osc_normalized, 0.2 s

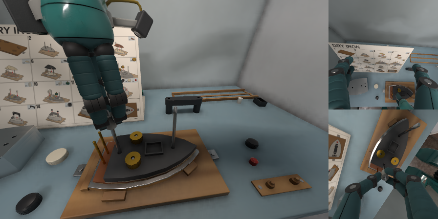R 347 55 130, -4 1 -100, -88 -47 4, 5, tips 0 -11 145, 12 11 146, -12 11 146. L 539 182 403, 50 -6 -86, -1 -100 6, 126, tips 0 75 145, 12 -74 147, -12 -74 147. Base. Head -8 32. Camera 196 -12 226, 84 -12 -53, -14 -99 0

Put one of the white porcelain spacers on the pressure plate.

[-0.003, 0.000, -0.193, 0.000, 0.000, 0.000, 1.00, 0.000, 0.000, 0.000, 0.000, 0.000, 0.000, 0.000, 0.000, 0.000, 0.000, 0.000, 0.000, 0.000, 0.000, 0.000, -1.00, 0.000, 0.000, 0.000, 0.000, 0.000, 0.000, 0.000, 0.000, 0.000, 0.000, 0.000, 0.000, 0.000, 0.000]
